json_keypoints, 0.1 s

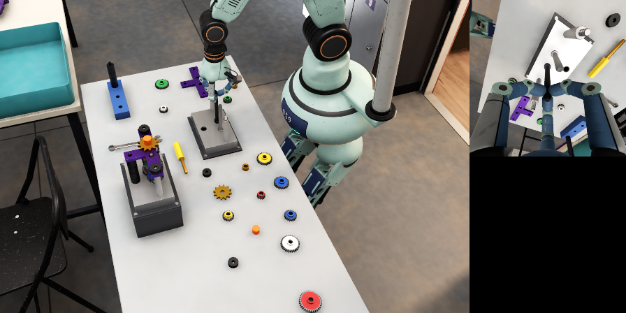R 299 -95 145, 0 0 -100, 98 -19 0, 7, tips 0 -12 131, 10 5 132, -10 6 132. Base. Camera 812 931 1147, -33 -58 -75, -87 49 1
{"arm": {"points": [299.5, -94.9, 264.7, 286.0, -92.5, 144.8, 312.2, -97.6, 144.7], "thumb": [0.0, -11.6, 131.4], "index": [9.5, 5.2, 132.0], "middle": [-10.2, 5.5, 132.1]}, "base": [0.0, 0.0, 0.000]}

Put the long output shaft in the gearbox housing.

{"arm": {"points": [299.4, -94.8, 260.1, 289.4, -93.1, 140.2, 309.0, -97.0, 140.1], "thumb": [0.0, -11.1, 130.9], "index": [8.5, 4.1, 131.0], "middle": [-8.7, 4.5, 131.1]}}
